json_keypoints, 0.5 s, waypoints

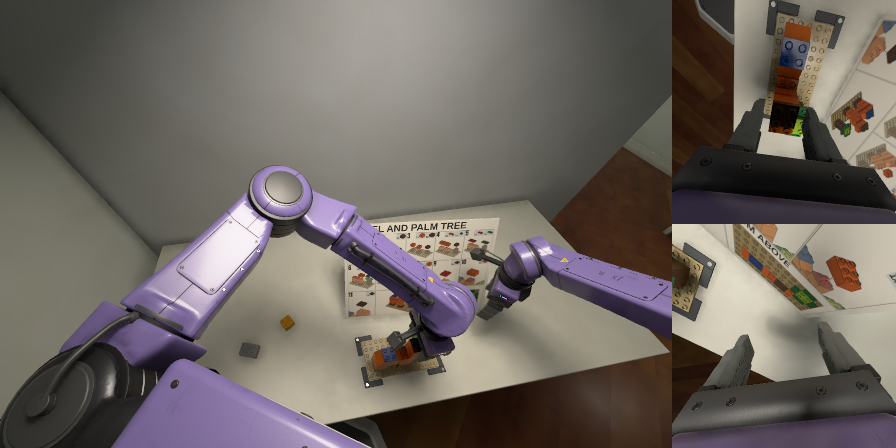R 540 -250 881, 0 0 -100, 97 -25 0, 80. L 358 -90 902, 0 0 -100, 86 51 0, 48. Base. Camera 123 27 1538, 61 23 -76, 35 -93 0
{"right": {"points": [540.2, -249.8, 1001.3, 491.3, -237.6, 881.4, 588.2, -262.6, 881.1]}, "left": {"points": [357.9, -89.7, 1021.9, 387.3, -72.7, 901.8, 328.9, -107.8, 901.9]}, "base": [0.0, 0.0, 0.000]}

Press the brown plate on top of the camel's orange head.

{"right": {"points": [540.3, -249.8, 1001.1, 491.4, -237.7, 881.2, 588.4, -262.7, 881.0]}, "left": {"points": [360.5, -76.5, 1048.7, 390.0, -59.6, 928.7, 331.6, -94.6, 928.7]}}
